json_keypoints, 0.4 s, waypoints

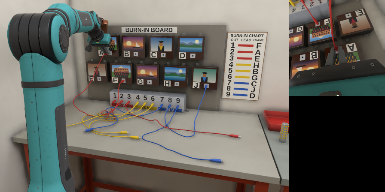R 778 280 1106, 71 10 -70, -14 99 0, 11. Camera -325 -465 1277, 86 41 -30, 43 -90 -1
{"arm": {"points": [693.2, 267.9, 1190.1, 780.5, 265.1, 1106.3, 776.1, 295.3, 1106.4]}}

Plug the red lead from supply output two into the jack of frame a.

{"arm": {"points": [706.9, 270.0, 1187.0, 792.7, 272.6, 1102.6, 789.9, 292.4, 1102.6]}}
